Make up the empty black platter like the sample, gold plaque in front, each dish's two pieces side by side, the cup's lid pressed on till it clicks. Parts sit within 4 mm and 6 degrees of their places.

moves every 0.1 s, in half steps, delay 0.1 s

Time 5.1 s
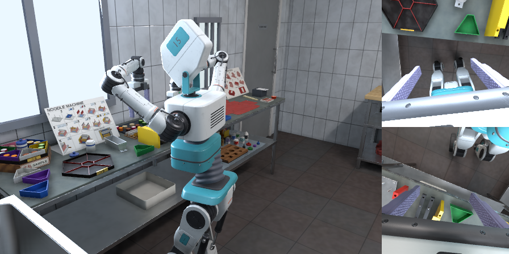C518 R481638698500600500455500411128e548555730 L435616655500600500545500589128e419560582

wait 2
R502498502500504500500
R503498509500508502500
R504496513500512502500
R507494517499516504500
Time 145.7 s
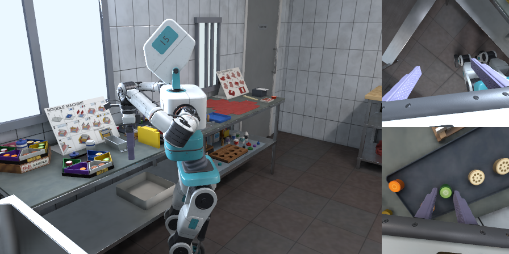C518 R407684836500600500403500474042e459608782 L439631560500600500485500599128e489592512

hold
R500500500500500500497
hold
hold
R500500500500500500497
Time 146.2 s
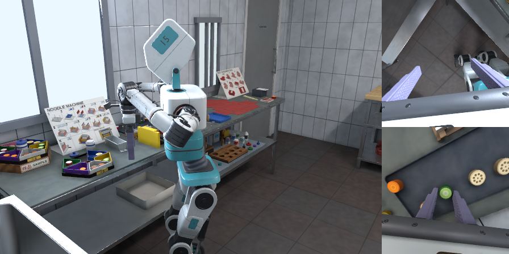C518 R407684836500600500403500474039e459608782 L439631560500600500485500599128e489592512

hold
R500500500500500500497
hold
hold
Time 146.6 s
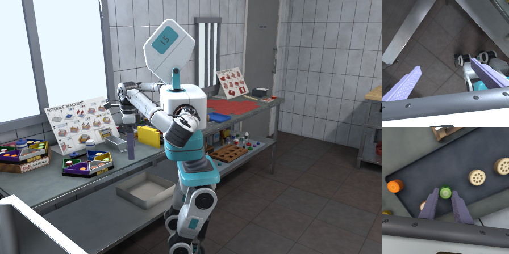C518 R407684836500600500403500474033e459608782 L439631560500600500485500599128e489592512

R500496500
R500478500
R500458500
R500450500
R500452500
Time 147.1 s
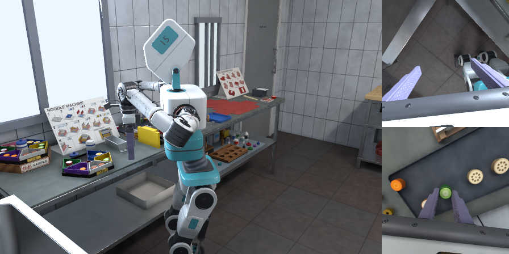C518 R407678836500600500404500474033e460606783 L439631560500600500485500599128e489592512

R500470500
hold
R500500500
hold
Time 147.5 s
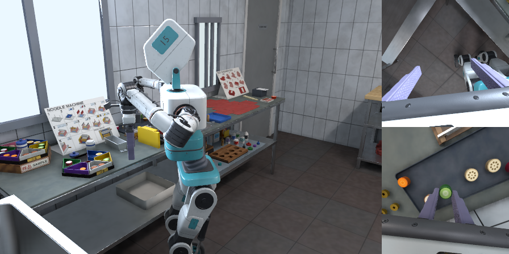C518 R407672836500600500403500474033e460606783 L439631560500600500485500599128e489592512

R500498498
R499480494
R497462481500498500500
R491454452500494498500
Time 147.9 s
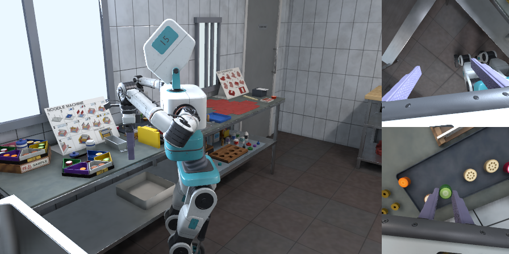C518 R407668834500600500404500473033e462605783 L438631560500600500485500599128e489592512

R486456421501492496500
R485468404501490494500
R484482396501488496500
R484494394501488496500
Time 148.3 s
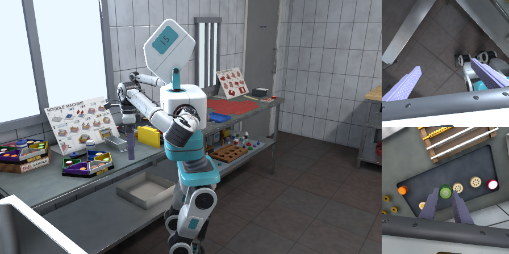C518 R403661815503600502406503466033e470603785 L439631560500600500485500599128e489592512

R484498394499490496500
R482500394499490494500
R483502392499488494500
R483502392499488496500
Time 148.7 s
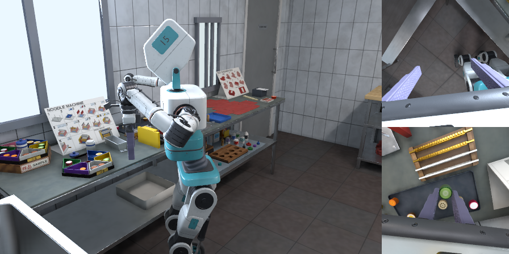C518 R400661792506600504409507459033e470603785 L439631560500600500485500599128e489592512

R482500394501488496500
R482500396501488496500
R482500396501488496500
R482500396501488496500
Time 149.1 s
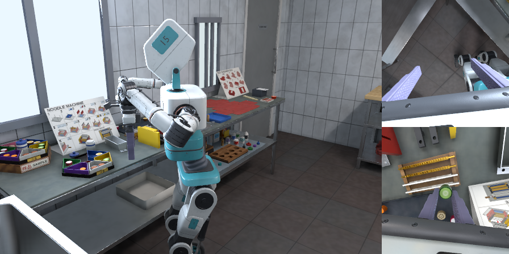C518 R397661769508599506414510451033e463605783 L439631560500600500485500599128e489592512

R484500394501488496500e442504485 Le502500500
R482500394501488496500e436502480
R482498396501490496500e431502477
R484502396501490494500e428504470
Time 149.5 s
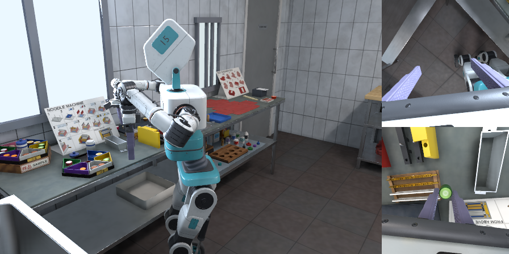C518 R393661745511599509419514444033e449606779 L439631560500600500485500599128e489592512

R482500396501488496500e425502464
R482498396501488496500
R482500396503488496500
R482500396503488496500e426486442 Le500500500
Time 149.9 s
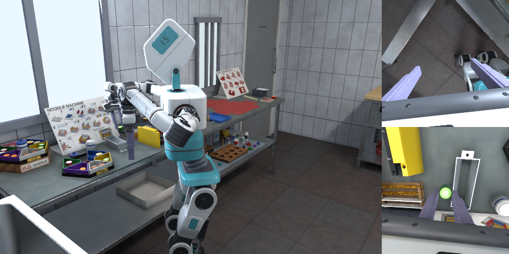C518 R389660722513598512424517437033e432606769 L439631560500600500485500599128e489592512

R482500396503488496500e431468438 Le500500500
R482498396500490498500e436460431
R482500396500490498500e439466423
R482498398502488498500e442482418
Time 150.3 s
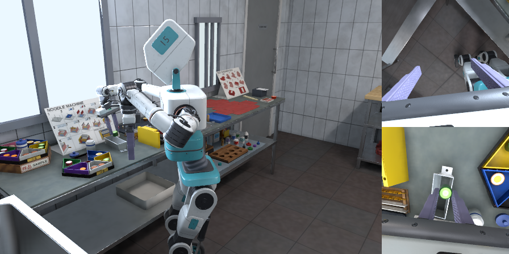C518 R386661700514598515430521431033e417599753 L439631560500600500485500599128e489593512

R482500396502488498500e447478411
R484506396503488496500e454480406
R482508398503488496500e459490398
R481522402502490498500
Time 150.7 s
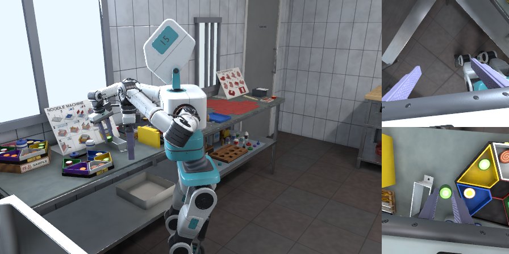C518 R382661677516597519438525426033e406595731 L439631560500600500485500599128e489592512

R484534410502490500500
R489542440500492500500
R495542469
R498526489
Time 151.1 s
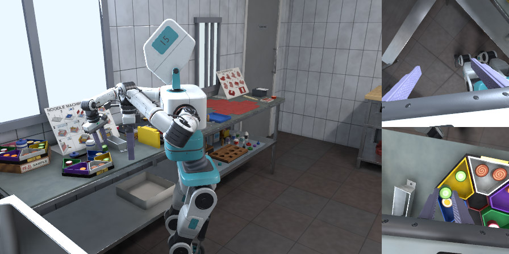C518 R380670663515596521442526423033e403600716 L439631559500600500485500599128e489592512

hold
hold
hold
hold
R500520502
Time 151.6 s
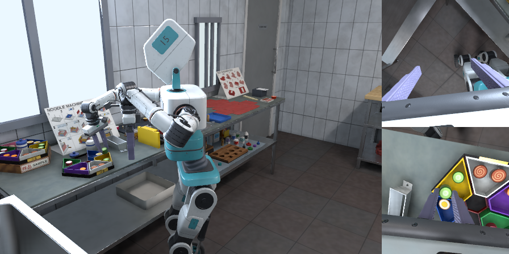C518 R380671662515597521442526423033e403600716 L439631560500600500485500599128e489592512

R500538502
R500546500
R500542500
R500528500500498500500
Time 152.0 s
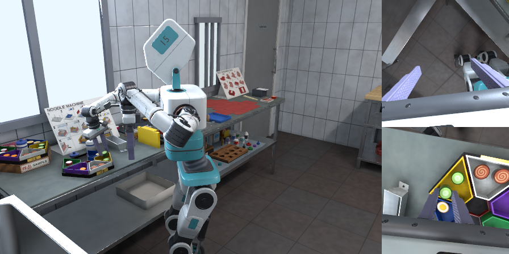C518 R380678663515597521442526423033e402605716 L439631560500600500485500599128e489592512

R500512500500498500506
hold
hold
hold
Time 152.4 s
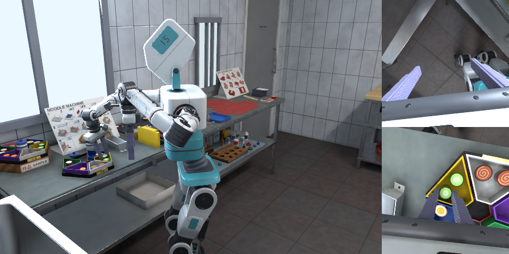C518 R380681663515597521442526422033e402605715 L439631560500600500485500599128e489592512

hold
hold
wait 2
R500478500
R499454504
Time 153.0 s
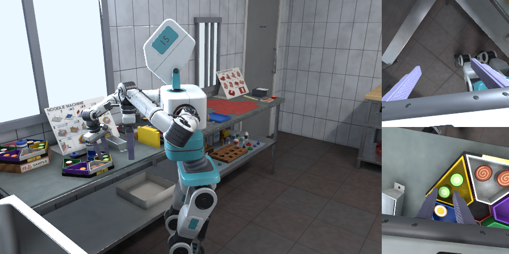C518 R380681663515597521442526422039e402605716 L439631560500600500485500599128e489592512

R502432523500502500500
R509426546498506500500
R515444573498508502500
R519470594498510502500
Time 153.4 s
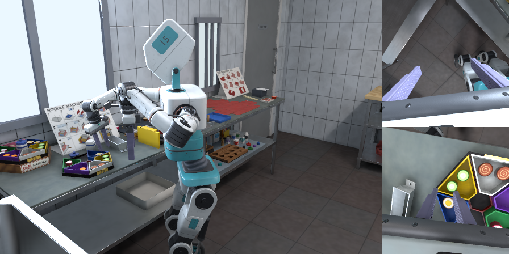C518 R381666670515597519440524424039e405598727 L439631560500600500485500599128e489592512

R520490602498510502500
R520498604498510502500e547496601
R522500603498510502500e554500596
R524500603498512502500e559502588
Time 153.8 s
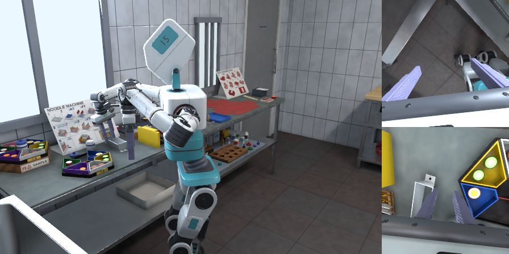C518 R385664692514598516434521428039e415597749 L438631560500600500485500599128e489592512

R524502605498512502500
R524502603498510502500
R526502603500510502500
R528500604500510502500
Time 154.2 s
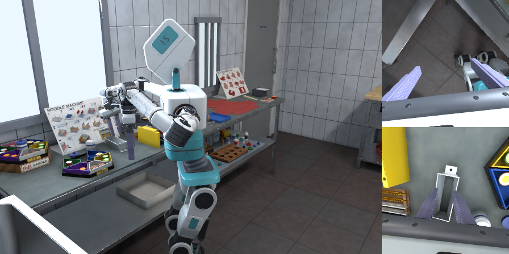C518 R390664715513598512428518433039e431599767 L439631560500600500485500599128e489592512

R528500604498510502500
R528502602498512502500
R529502600500512502500
R528500602500510502500
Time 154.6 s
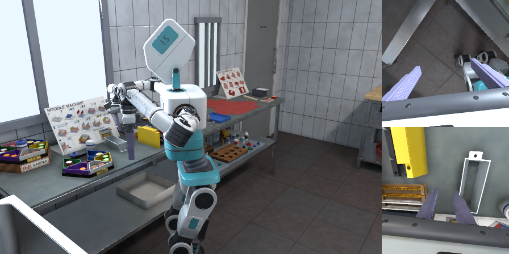C518 R397665738512599509422515439039e449602779 L439631560500600500485500599128e489592512

R532500602500510502500
R532502602499510504500
R533502600497510504500
R535500601498510502500e572514507
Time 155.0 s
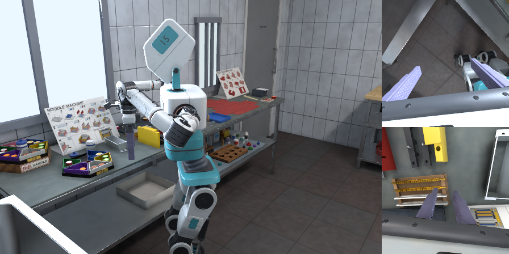C518 R403665760510599506417512445039e468605784 L439631560500600500485500599128e489592512

R537502601500512502500e564516504
R535502599499512504500e559518501
R537500599499510504500
R539500599499510504500
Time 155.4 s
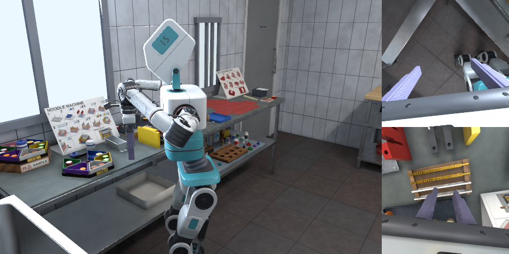C518 R411665782508600503413509452039e481609785 L439631560500600500485500599128e489592512

R539502599502510502500
R539502599500510502500
R539500599499512504500e521510497
R541500598501512504500
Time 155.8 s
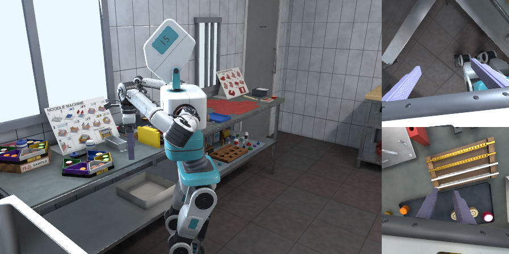C518 R419665804506600502409506459039e488610785 L439631560500600500485500599128e489592512

R541502596501510504500
R543502598499510504500
R543502598499510504500
R541506596502510502500
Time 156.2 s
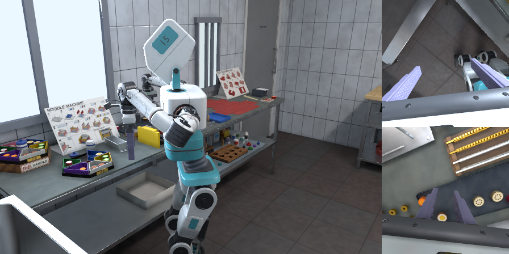C518 R429666826503600500406502467039e488609785 L439631560500600500485500599128e489592512

R540524591502510502500e473498502
R534540580502510502500e467502501
R522548554502506502500e478502499
R508544526e490502498
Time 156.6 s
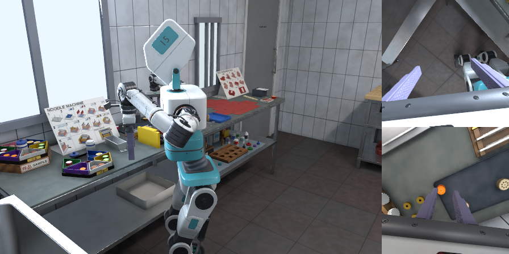C518 R437672844501600499403500474039e482609785 L439631560500600500485500599128e489592512

R501526508e496504499
R498508502
hold
hold
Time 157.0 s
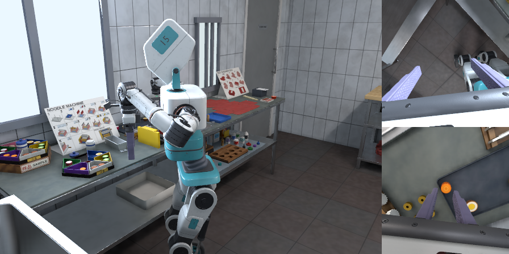C518 R438677846500600499404500474039e481609785 L439631560500600500485500599128e489592512

R498518500502502500497
R498536498502502500496
R498536498
R498526500
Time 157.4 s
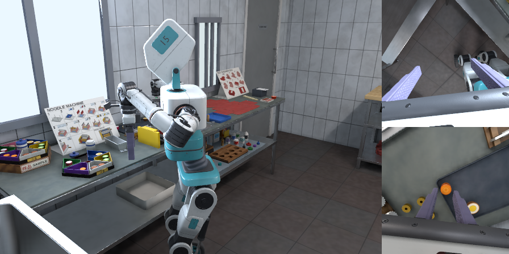C518 R438682846500600500403501475035e482610785 L439631560500600500485500599128e489592512

R498514500500500502503
hold
hold
R500500500500498500497
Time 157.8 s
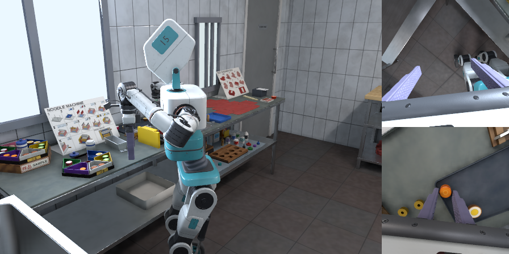C518 R437684846500600500403500475038e482610785 L439631560500600500485500599128e489592512

R500500500500498500497
hold
hold
hold
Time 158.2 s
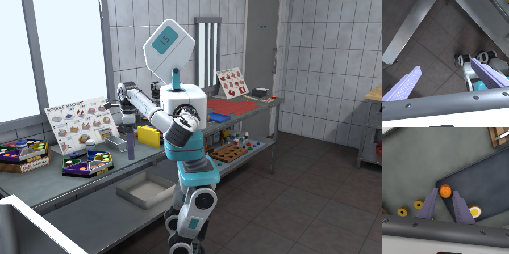C518 R437684846500600500403500474032e482610785 L439631560500600500485500599128e489592512

R500500500500502500497
R500500500500502500497
hold
R500500500500498500497
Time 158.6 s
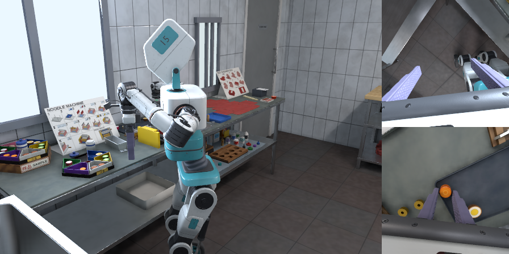C518 R437684846500600500403500475029e482610785 L439631560500600500485500599128e489592512

hold
R500496500
R500478500
R500460500
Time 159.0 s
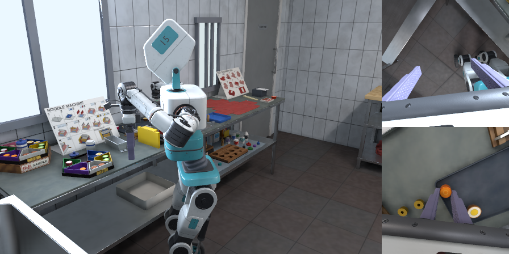C518 R437683846500600500403500474029e482610785 L439631560500600500485500599128e489592512

R500450500
R500452500
R500472500
R500492500
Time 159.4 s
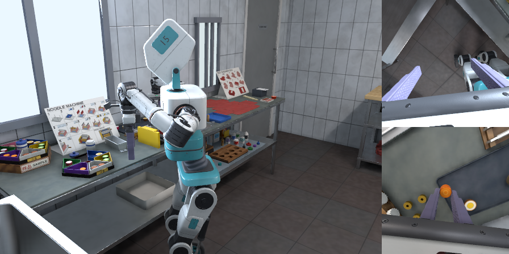C518 R437673846499600501403499474029e483608785 L439631560500600500485500599128e489592512

hold
R500500500
R500496498
R497478493
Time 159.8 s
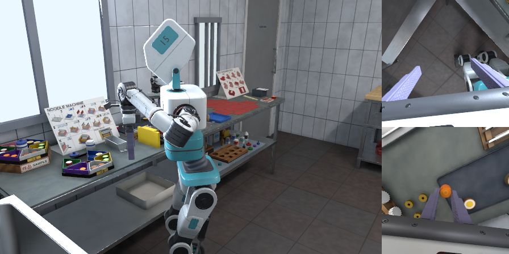C518 R437673846500600500403500474029e483608785 L439631560500600500485500599128e489592512

R493462483e508506499
R479454452500498502500
R468456422499496504500
R462468405497494504500
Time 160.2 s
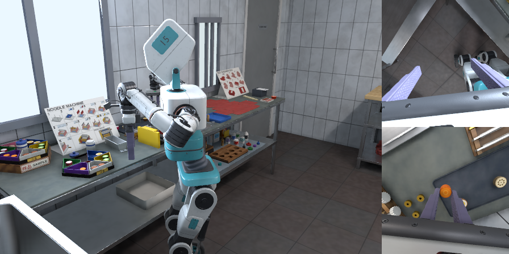C518 R433664836498600501404498472029e489610785 L439631560500600500485500599128e489592512

R458482398497494504500
R456494396497494504500e519510497
R456500396495494503500e509516497
R456502396495492503500
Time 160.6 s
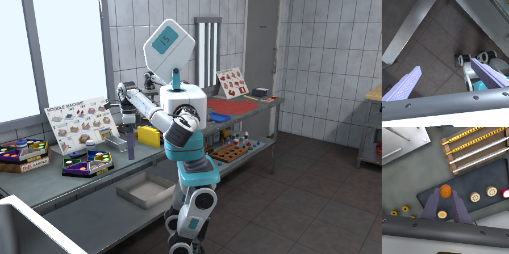C518 R424661814495600500405496468029e494612784 L439631560500600500485500599128e489592512

R456502394495492503500
R456500394495494503500
R456500394495494503500e481502503
R456502394495494503500e475502504
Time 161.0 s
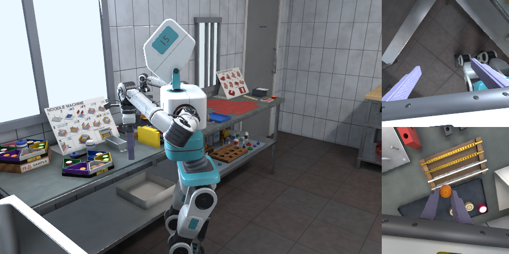C518 R415661791493600499407493463029e492612784 L439631560500600500485500599128e489592512

R456502396495494505500e473498504
R456502396495492503500
R456500396497492504500
R456500396497494504500
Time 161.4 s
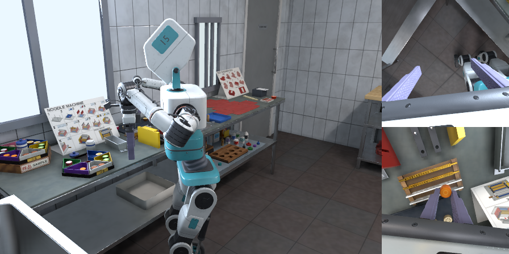C518 R406661768491600497409490459029e484610785 L439631560500600500485500599128e489592512

R458500396495494505500
R458500396495494505500
R458498396497494504500
R456498398497492504500
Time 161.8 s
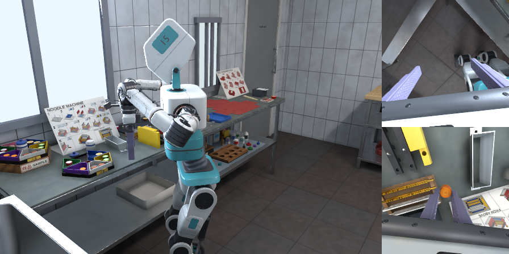C518 R397661745488599495412487455029e470606785 L439631560500600500485500599128e489592512

R458500398497492504500
R458500398495494503500
R458500398495494505500
R458498398497494506500e418478467
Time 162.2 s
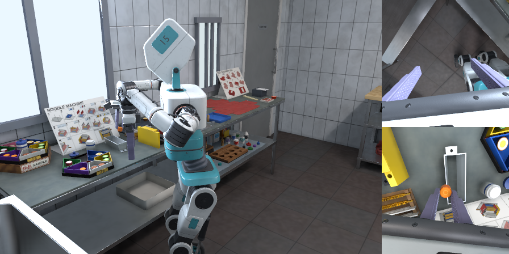C518 R387661723486599492414484451029e451602780 L439631560500600500485500599128e489592512

R458498398497494504500
R456498398497494504500
R458500396497494504500
R458500396495494505500
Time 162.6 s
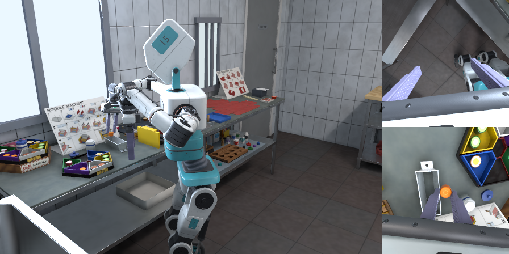C518 R378661700484598490417481447029e432597768 L438631560500600500485500599128e489592512

R458500398495492505500e431482434
R458498398497492506500e434484429
R456498398497494504500e437492423
R458500398495494503500e444496420
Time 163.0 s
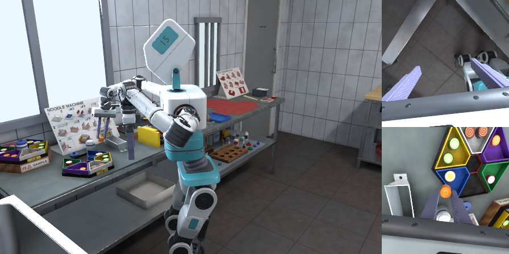C518 R369661677482598487420478444029e417595752 L439631560500600500485500599128e489592512

R458500398495494505500
R458500398497494506500
R458500398497494506500
R456502398497494506500
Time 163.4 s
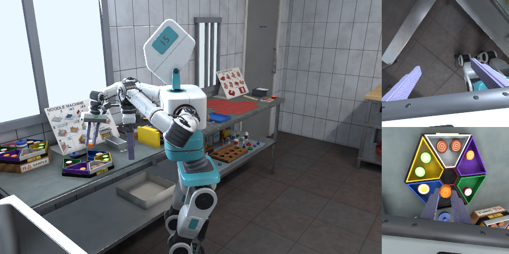C518 R360661654480597485424475440029e407595732 L439631560500600500485500599128e489592512

R456506398497492504500
R459520402497492504500
R462532411495494505500
R473542439
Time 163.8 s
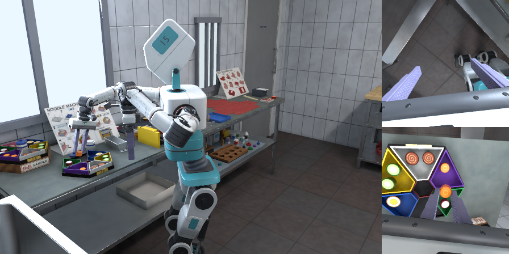C518 R352665632479596482427472437029e402598711 L439631560500600500485500599128e489592512

R485542469
R491526491
hold
R500500502
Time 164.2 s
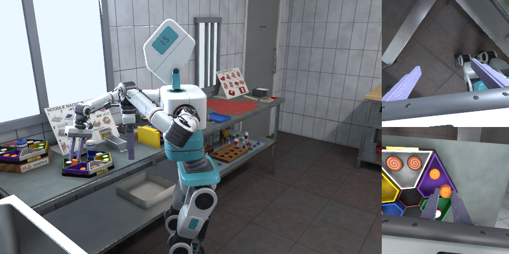C518 R350671628479596481428471437029e402602706 L438631560500600500485500599128e489592512

hold
R500504500
R498520500
R500536502500498502500
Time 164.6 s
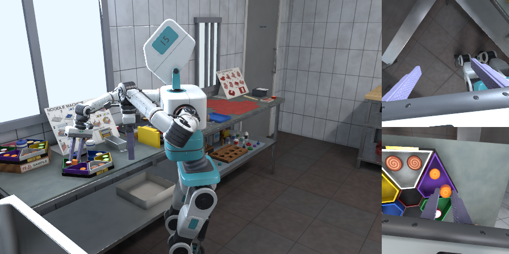C518 R350673628478596481428471437029e402603706 L439631560500600500485500599128e489592512

R500544502
R500544502
R500528500
R500512500500500500506
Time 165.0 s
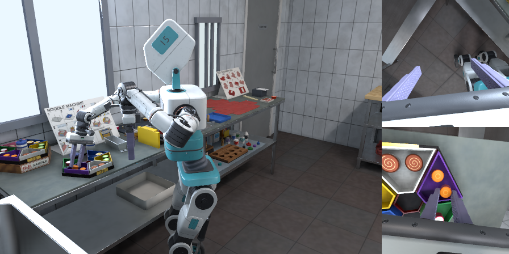C518 R350681628478596480429470437029e402607706 L438631560500600500485500599128e489592512

hold
hold
R500500500
hold
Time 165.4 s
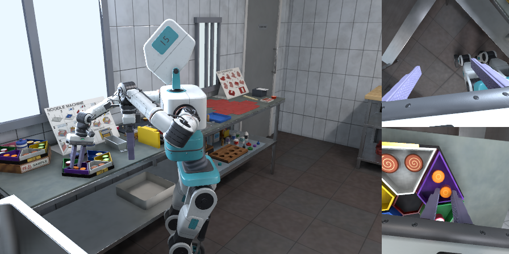C518 R350682629478595480429470437035e402607706 L439631560500600500485500599128e489592512

hold
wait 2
R500480500
R500458500
R500432500
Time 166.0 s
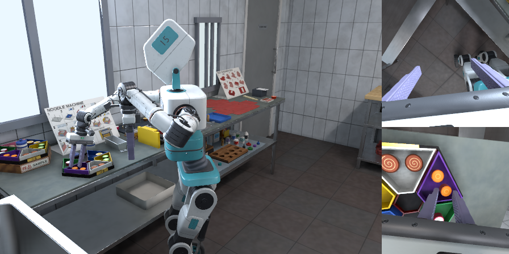C518 R350677628477595480429470437035e402605707 L438631560500600500485500599128e489592512

R500418500
R498424500
R500448500
R500474500
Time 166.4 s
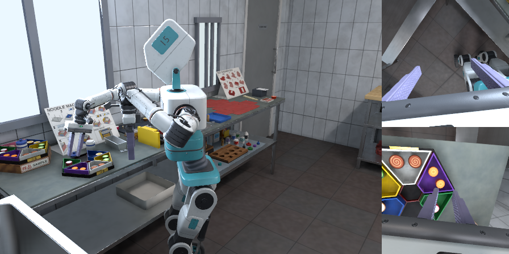C518 R350662628478595480429470437035e402598707 L439631560500600500485500599128e489592512

hold
hold
B499500501
B496500506
B491500516
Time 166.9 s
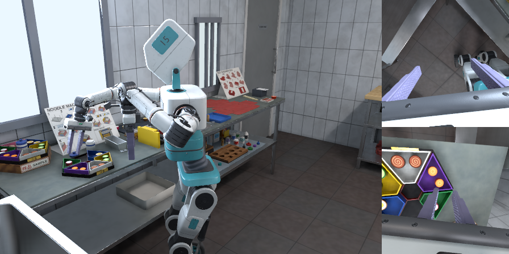C518 R350661628478596480429470436035e403597706 L440631559500600500484500599128e491592512

B484500527
R503498496 L504500499 B477499538
B471499548
B466498557
